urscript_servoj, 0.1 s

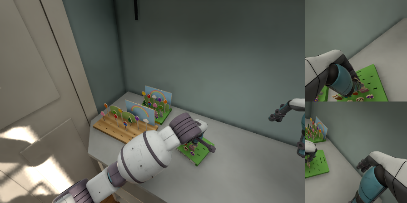R joints 15 90 10 133 67 -67 48, 546 -391 323, 0 0 -100, 100 0 0, 119, tips 21 -14 152, 30 130 154, 6 130 155. L joints 52 12 -49 113 13 -83 29, 633 -142 122, 11 -5 -99, -87 47 -13, 0, tips 22 -49 153, 25 -67 155, 9 -56 78. Torso joints 502. Base. Head 7 37. Camera 187 11 684, 79 10 -61, 13 -99 0
servoj([0.2695, 1.5767, 0.1675, 2.3297, 1.1683, -1.1754, 0.8430]) # right
rq_move(0) # right
set_thumb([0.021, -0.014, 0.152]) # right
set_index([0.030, 0.130, 0.154]) # right
set_middle([0.006, 0.130, 0.155]) # right
servoj([0.9110, 0.2114, -0.8619, 1.9737, 0.2355, -1.4562, 0.5122]) # left
rq_move(255) # left
set_thumb([0.022, -0.049, 0.153]) # left
set_index([0.025, -0.067, 0.155]) # left
set_middle([0.009, -0.056, 0.078]) # left
set_torso([0.502])
set_base([0.000, 0.000, 0.0000])
set_head([0.1274, 0.6520])

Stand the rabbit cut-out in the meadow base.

servoj([0.2705, 1.5720, 0.1682, 2.3304, 1.1673, -1.1780, 0.8418]) # right
servoj([0.9134, 0.2009, -0.9206, 1.9344, 0.2155, -1.4025, 0.5477]) # left
set_thumb([0.024, -0.060, 0.150]) # left
set_index([0.027, -0.055, 0.151]) # left
set_base([0.000, 0.000, 0.0001])
